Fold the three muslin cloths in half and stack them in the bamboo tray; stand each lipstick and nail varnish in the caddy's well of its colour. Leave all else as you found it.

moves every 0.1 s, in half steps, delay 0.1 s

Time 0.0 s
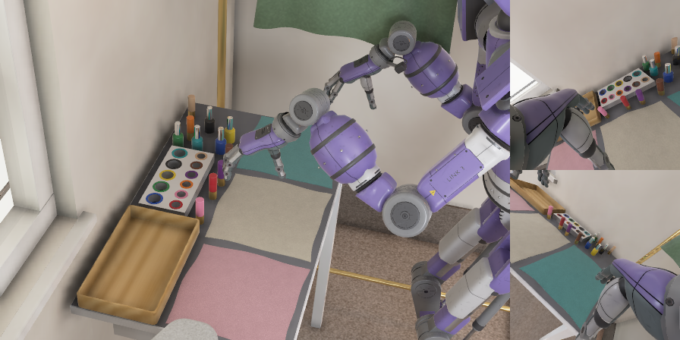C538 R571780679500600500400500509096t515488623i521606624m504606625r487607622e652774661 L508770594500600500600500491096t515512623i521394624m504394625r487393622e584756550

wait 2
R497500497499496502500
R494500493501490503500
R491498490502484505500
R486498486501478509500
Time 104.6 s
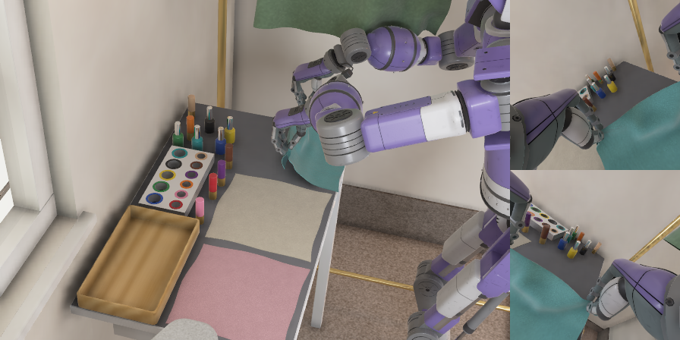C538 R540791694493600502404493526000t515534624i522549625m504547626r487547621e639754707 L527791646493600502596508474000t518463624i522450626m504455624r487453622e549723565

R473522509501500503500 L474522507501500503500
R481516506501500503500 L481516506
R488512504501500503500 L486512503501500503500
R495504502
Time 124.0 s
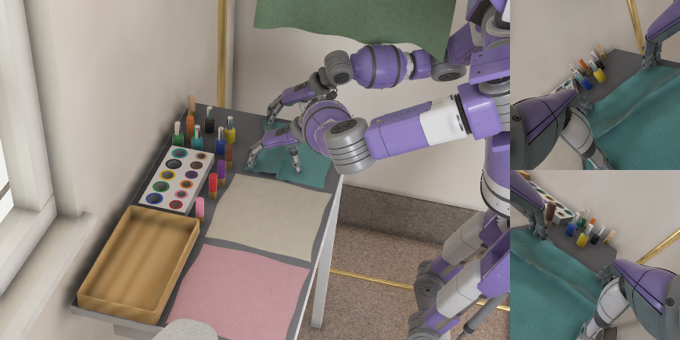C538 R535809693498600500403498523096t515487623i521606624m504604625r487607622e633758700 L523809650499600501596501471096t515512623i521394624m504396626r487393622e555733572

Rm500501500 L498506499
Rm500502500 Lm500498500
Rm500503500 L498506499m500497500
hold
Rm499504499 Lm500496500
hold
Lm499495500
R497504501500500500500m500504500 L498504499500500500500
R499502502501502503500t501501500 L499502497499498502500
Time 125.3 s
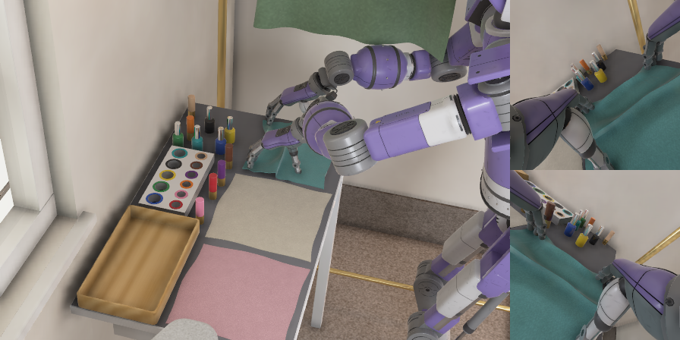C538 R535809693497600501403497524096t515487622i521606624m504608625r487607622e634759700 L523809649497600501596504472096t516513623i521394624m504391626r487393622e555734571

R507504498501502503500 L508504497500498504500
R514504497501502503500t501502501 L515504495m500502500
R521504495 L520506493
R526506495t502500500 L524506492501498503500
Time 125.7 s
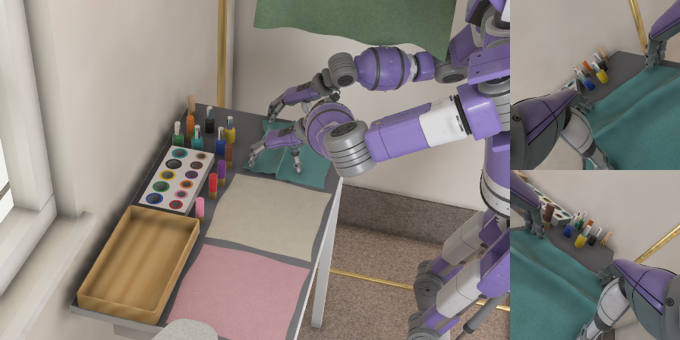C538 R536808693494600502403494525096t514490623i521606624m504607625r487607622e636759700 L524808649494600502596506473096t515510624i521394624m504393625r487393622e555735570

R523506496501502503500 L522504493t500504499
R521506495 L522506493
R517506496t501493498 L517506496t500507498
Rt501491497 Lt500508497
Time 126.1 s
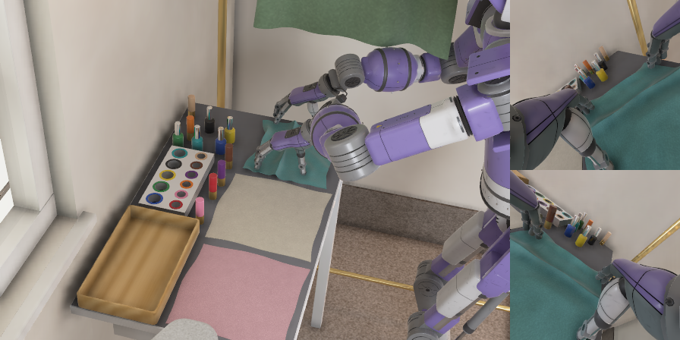C538 R539808692493600502404492526094t515497625i521606624m504607625r487607622e641760700 L528808648493600502596507474096t515508624i521394624m504394625r487393622e556736569

Rt501490497 L507506498
Lt500508497
Rt501495499 Lt501507498
Rt501498500 L503504499t501506498
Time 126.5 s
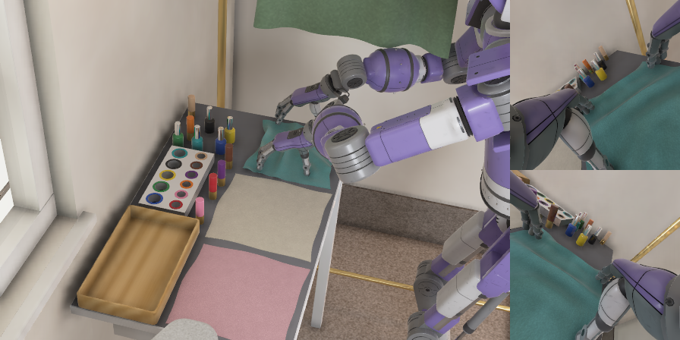C538 R540808692493600502404492526096t516491623i521606624m504607625r487607622e641760700 L529809648493600502596507474096t515512623i521394624m504394625r487393622e556736569

Rt501500500
Rt501501500
Rt501501500 Lt500501499
R503506499t501501500
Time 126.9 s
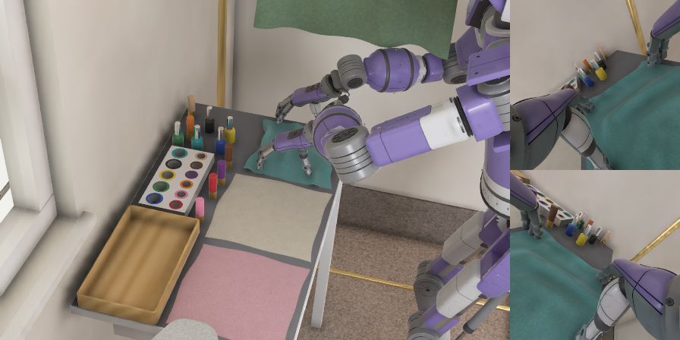C538 R541808692493600502404492526096t516491623i521606624m504607625r487607622e642760700 L529809647493600502596507474096t515515622i521394624m504394625r487393622e556736569

Lt501500500
Rt500501500
Lt500500501
hold
Lt500499500
Lt500498500
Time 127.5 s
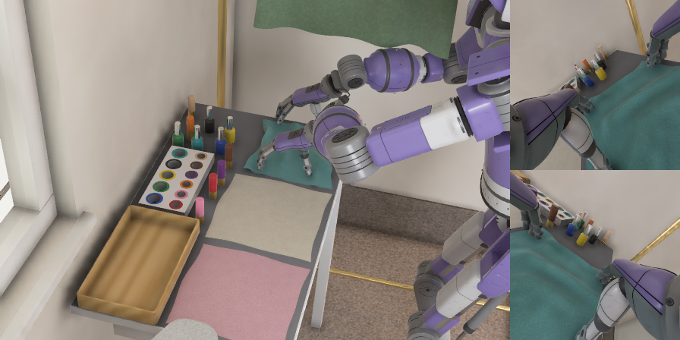C538 R541808692493600502404493526096t516492623i521606624m504607625r487607622e642760700 L529809647493600502596507474096t515515622i521394624m504394625r487393622e556736568

Lt500497501
hold
Lt501495502
Lt501494502
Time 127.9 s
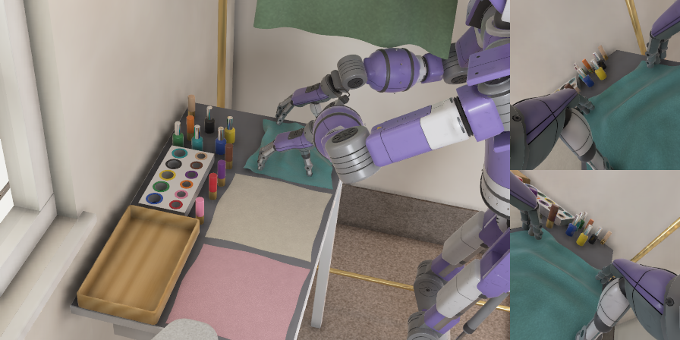C538 R541808692493600502404493526096t516492623i521606624m504607625r487607622e642760700 L529809647493600502596507474096t515515622i521394624m504394625r487393622e556736568

Lt501493502
Lt501493502
Lt501492502
hold
Lt501492502
hold
Lt501492502
hold
Lt501492502
Lt501491502
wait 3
Lt501494502
Lt501495501
Lt501497500
R502504501t499512503i500490502m500495500r500495500 Lt500489502i500510501m500505500r500505500
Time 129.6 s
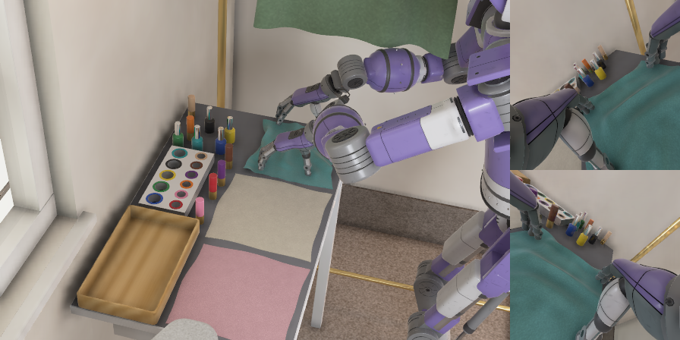C538 R541808692493600502404493526096t516492623i521606624m504607625r487607622e642760700 L530809647494600502596506474096t515511623i521394624m504394625r487393622e556736568

R502502501t499517502i500484502m500489500r500490500 L496500500t500484502i500515501m500510500r500510500
R500500500500500500500t499517501i500485501m500488500r500489500 L496496500t500494502i500515501m500512500r500511500
R497496501t500502500i500489500m500488500r500489500 L494494500499500502500i500513500m500512500r500511500
R496494500500500500500t500496500i500490500m500488500r500489500 L496492500i500513500m500512500r500511500
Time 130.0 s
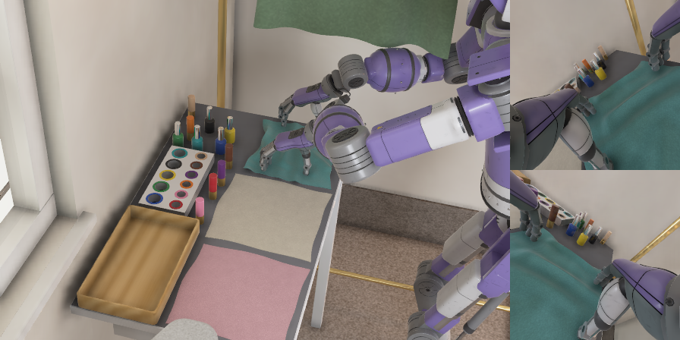C538 R541808692494600502404493526078t515501624i521591626m504597625r487597622e642760700 L529808647494600502596507474083t515504624i521408625m504403625r488403622e556736568

R497492501i500489500m500488500r500489500 L496490499500500500500i500512500m500512500r500511500
R498492499498500499500i500490500m500488500r500489500 L498490499i500505500m500512500r500511500
R498492499499500497500i500495500m500490500r500489500 L496492499m500507500r500510500
R496496499i500497500m500495500r500495500 L496496499499500497500t500492501i500503500m500500499r500508500
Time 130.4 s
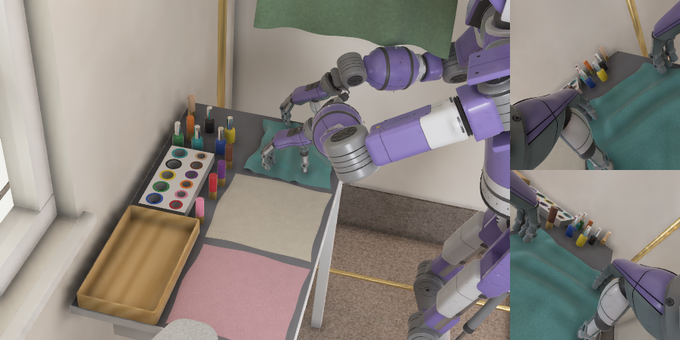C538 R541807692494600501404494526067t515498624i521578626m504582625r487583622e641759701 L529806647494600502596507474069t515505625i521422625m504418626r488417622e555735568

R495498496499500497500t500503501i500498500m500501500r500496500 L494498498t500499500i500502500m500502500r500501500
R493500495t500512501i500493499m500499500 L493500497499500497500t500495499i500502500m500504500r500502500
R489498494499500497500t500504500i500499500m500498500 L489500494499500497500t500492499i500501500
R489500494500500496500t500506499i500501500 L489500494500500496500t500490500
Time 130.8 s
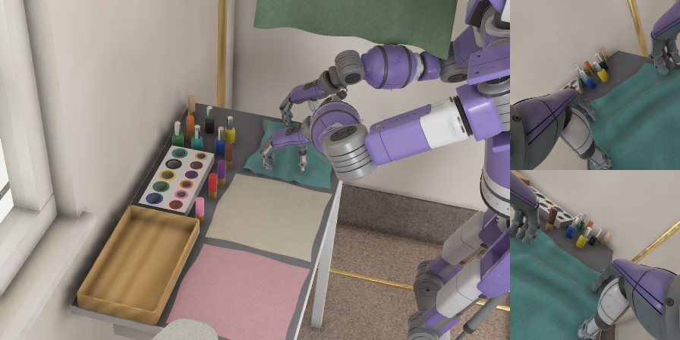C538 R540806692495600501403495526063t515499625i521575626m504578625r487577622e639759701 L528806647495600501596505474064t515501625i521424625m504421625r488423622e555734568

R491500496t500507499 L491500495t500488500
R494502498499500497500t500510500 L493500497499500497500t500488500
R498502499t500507500 L496502499t500493500i500504500m500502500
R500504500t500510499i500495499m500497499 L500504500t500499500i500500501m499500500
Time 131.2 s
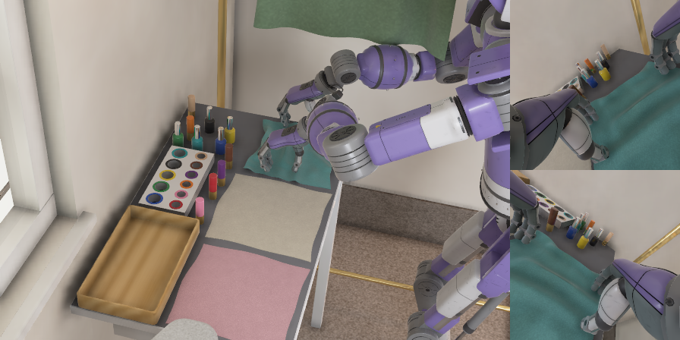C538 R538806691498600501403497526051t515509624i521575625m504575625r487576622e636759700 L526806646497600501596503474049t515489625i521425625m504425625r488424622e554734567

R500508500t500502500i500501500m499500500 L503510499t500499500i500499500m500499500
R500510500t500502500i500501500m500500501 L500510500t500497500m500499500
R500512500t500501500 L500512500
R500510500i500501500m500501500 L500510500
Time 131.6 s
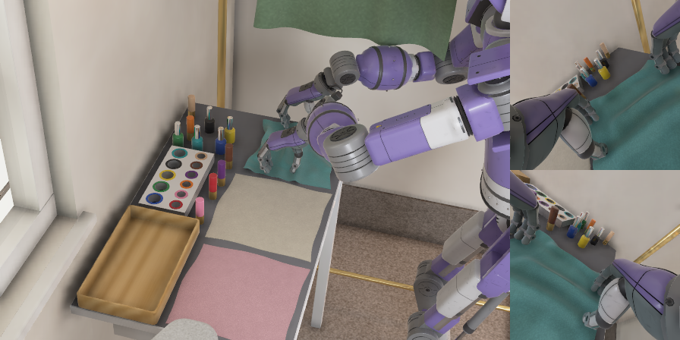C538 R538807690498600500403498526043t515516624i521574625m504575625r487576622e636760699 L526807646498600500597502474044t515484625i521425626m504425625r488424622e555734567

R500508500 L502508501
R500504500 L500504500
hold
hold
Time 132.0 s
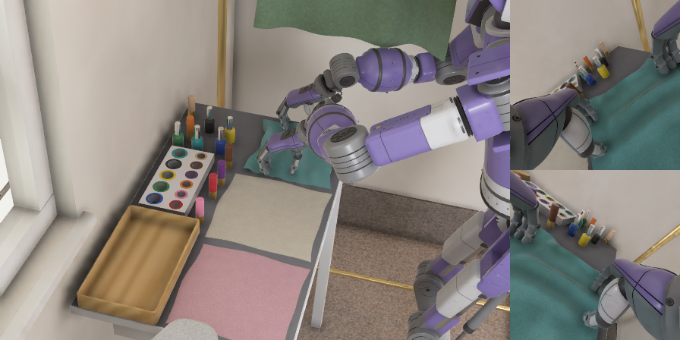C538 R538809690498600500403498526042t515518624i521575625m504575625r487576622e636760699 L526809646498600500597502474042t515482625i521425625m504425625r488424622e555735567

R500502500 L500502500
R500504500 L500504500
R500506500 L500506500t499499500
hold
hold
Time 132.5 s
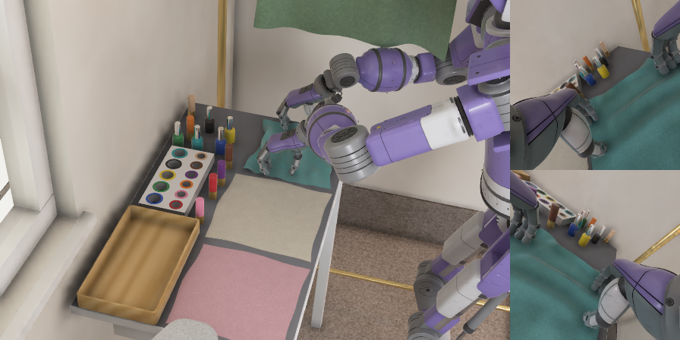C538 R538809690498600500403498526042t515518624i521575625m504575625r487576622e636760699 L526809646498600500597502474042t515482625i521425625m504425625r488424622e555735567

R500508500
Rt500501501
hold
Rt500501501
L498508499t500500499
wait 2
Lt500499500
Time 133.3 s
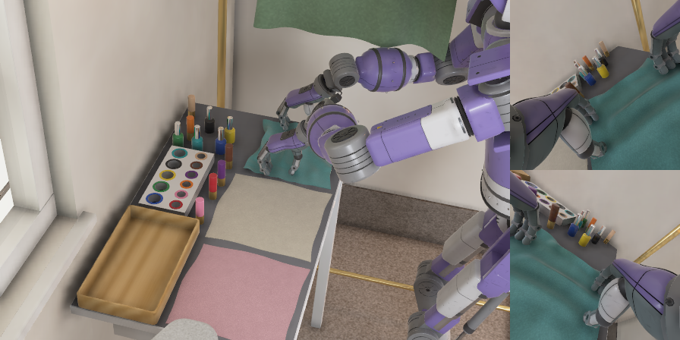C538 R538809690498600500403498526042t515519625i521575625m504575625r487576622e636760699 L526809646498600500597502474042t515482624i521425625m504425625r488424622e555735568

hold
R499506502501500498500 L498506499499500497500t500499501
R499506502500500496500t500500499
Rt500500499
L501506498
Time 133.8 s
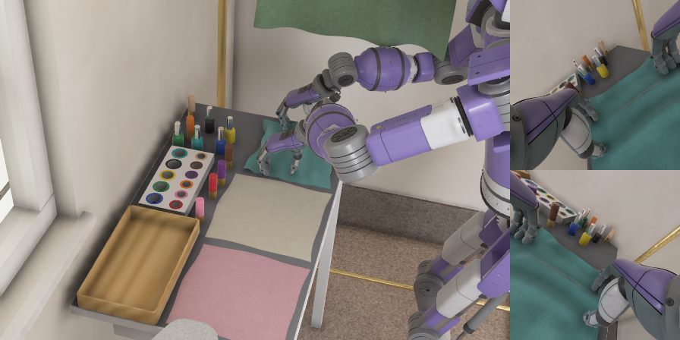C538 R538809690500600500403500526042t515518625i521575625m504575625r487576622e635760699 L526809646499600500597501474042t515482624i521425625m504425625r488424622e555735568

R502506501
hold
R502508501
Lt501499500
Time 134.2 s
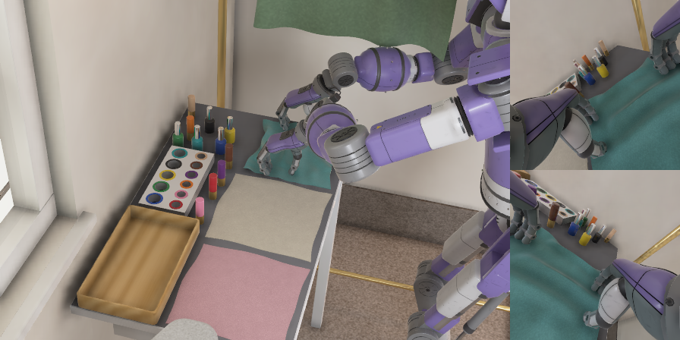C538 R538809690500600500403500526041t515519624i521575625m504575625r487576622e635760699 L526809646499600500597501474042t515482624i521425625m504425625r488424622e555735568

Rm501500500
Rm501500501
Rt500500501
Lm500499501
L498506499498500499500
L498506499499500497500
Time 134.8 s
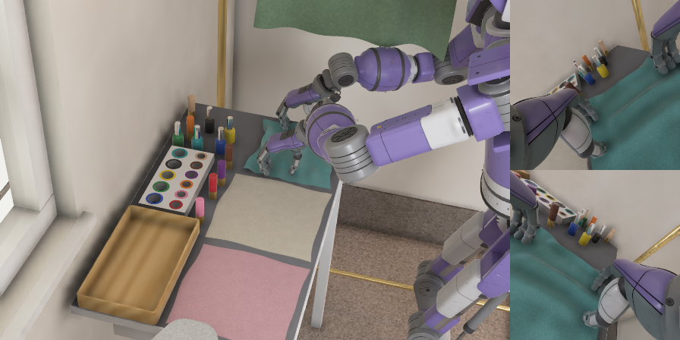C538 R538809691500600500403500526041t515519625i521575625m504575625r487576622e635760699 L526809646499600500597501474042t515481624i521425625m504425625r488424622e555735568

hold
hold
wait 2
R500508500t499506500i500496500m500495500r500495500 Lt500495500i500504500m500504500r500505500
Ri500495500r500494500 Li500505500m500505500r500506500
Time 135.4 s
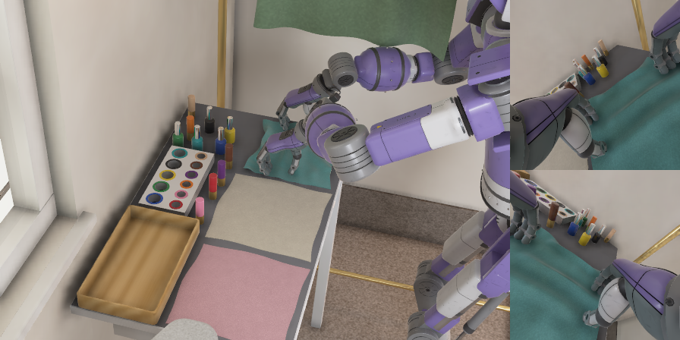C538 R538809691500600500403500526041t515519625i521575625m504575625r487576622e635760699 L526809646500600500596500474041t515481624i521425625m504425625r488425622e555735568

Ri500495500m500495500r500494500 L501508498499500497500t500495500i500505500r500506500
R503506499t500502499i500495500m500494500r500494500 Lt500495500i500505500m500505500r500506500
Ri500495500m500494500r500494500 L503506499t500495500i500505500m500501500r500506500
Ri500495500m500494499r500494500 Lt500495500i500506500r500506500
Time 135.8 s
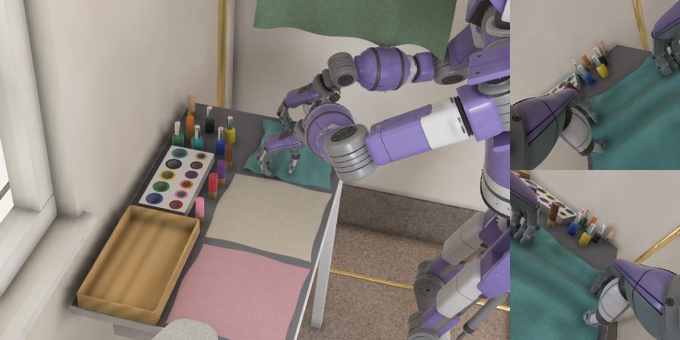C538 R538809690500600500403500526034t515521625i521568625m504571626r487568622e635760699 L525809646500600500596500474033t515477625i521430626m504428626r488433622e555735568

Ri500495500m500499499r500494500 Lt500494500i500506500r500506500
R504508500i500495500r500494500 Lt500494500i500502500r500506500
Ri500495500r500494499 Lt500495500i500502499r500506500
Ri500494500r500494499 Lt500495500r500506500
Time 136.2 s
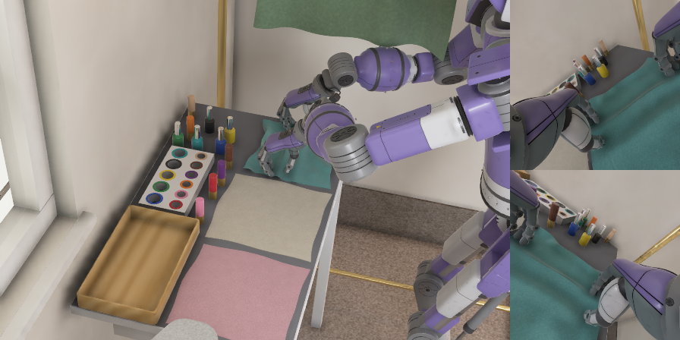C538 R538809690500600500403500526031t515521624i521564626m504570625r487560622e635760699 L525809646500600500596500474026t515470625i521431626m504428625r488440622e555735568

Ri500495499r500494500 Lt499495500r500506499
Rt500509499i500494498m500498500r500503500 Lt499495500r500506499
Rt501518497i500489496m500495499r500504500 Lt500494500i500502500r500506500
R503508499t502524494i499486495m500493498 Lt500493499
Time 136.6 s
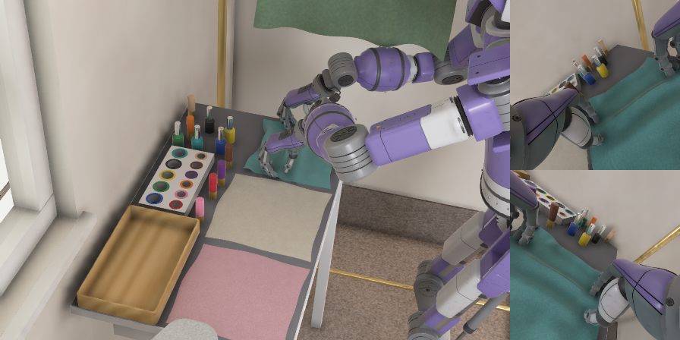C538 R538809691499600500403500526025t515525624i521561625m504569625r487557622e635760699 L525809646500600500596500474023t515467625i521431626m504427625r488448621e555735568

Rt502520494i499488496m500493498r500499500 Lt500492499m500501500r500504500
R502506501t501512496i499491497m500494499r500497500 Lt500495499i500502500r500501500
R502506501i500491498r500497500 Lt501491497i500506499m500503499r500485500
Rt501511496i500490497m500497500r500497500 Lt501484493i499511497m500506498r500485500
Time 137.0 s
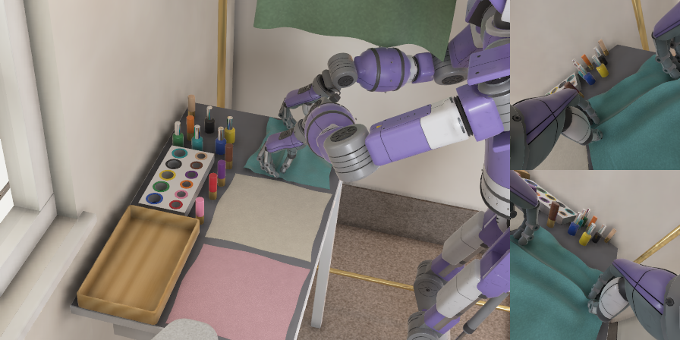C538 R538809690500600500403500526003t516539621i520553623m504561623r487557622e635760699 L525809646500600500596500474015t515460625i521432626m504427625r488451622e555735568

Rt501512496i500489497m500497500r500497500 Lt502478490i499515495m500508498
R503508499t501513495i499489496m500497499r500497500 Lt502484493i499513496
Rt501514495i498488496m500497500r500497500
Rm500497500r500497500 L503506499
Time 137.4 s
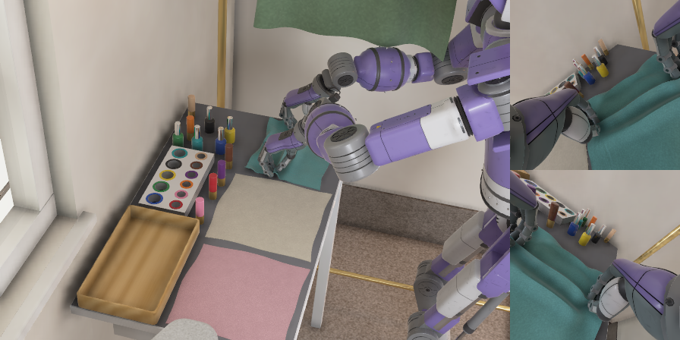C538 R537809691500600500403500526000t516539622i521552624m504557623r487554622e635760699 L525809646500600500596499474001t516450621i521436625m504434624r488437622e555735568

Rt502515495i499487495
R504508501i500486495m500497500r500497500
Rt503516495
R503508499t502516494i498485495m500497500r500498500 L502508501
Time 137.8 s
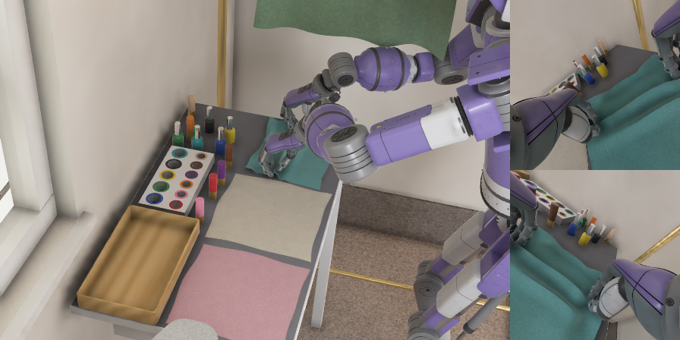C538 R537809691500600500403500526000t515539622i521552625m504555623r487551622e635760699 L525809646500600500596500474001t516450621i521436625m504434624r488437622e555735568

Rt502517493i498485494r500498500
Rt503518493i499484493m500497499r500497500 L503506499
R504508501t504519493i500483493
hold
